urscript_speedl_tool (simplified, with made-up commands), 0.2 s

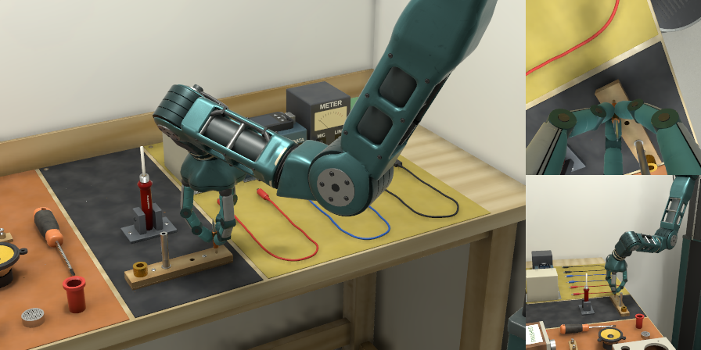R -86 698 1203, 0 100 0, -51 0 -86, 4, tips 0 -8 152, 9 5 152, -10 6 152. Base. Camera 749, -1 44 90, 100 2 0

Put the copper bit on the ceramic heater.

speedl(in_tool([-0.021, -0.005, -0.181, 0.00, 0.00, 0.00]), a=5)
rq_move(255)
set_thumb([0.000, 0.000, 0.000])
set_index([0.000, 0.000, 0.000])
set_middle([0.000, 0.000, 0.000])
set_base([0.000, 0.000, 0.00])
